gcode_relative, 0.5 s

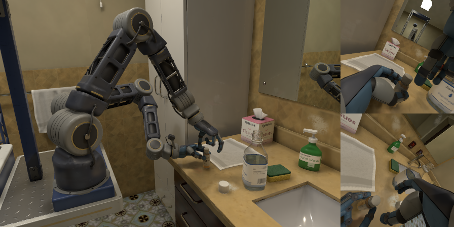R 677 -85 113, 0 0 -100, 69 -73 0, 61, tips 13 2 104, 20 76 105, 5 76 105, -8 34 56. L 683 -47 59, 52 -83 -21, -85 -53 0, 23, tips 12 -21 104, 20 -56 105, 6 -57 105, -9 -36 47. Camera 208 -820 519, 37 88 -29, 92 -39 -3

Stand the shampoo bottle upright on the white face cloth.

T1 G91 G1 X-4.1 Y-29.5 Z1.2 A0.3 B-0.1 C20.8 S61.4
T2 G91 G1 X42.5 Y53.3 Z27.0 A-0.3 B1.3 C5.3 S7.8
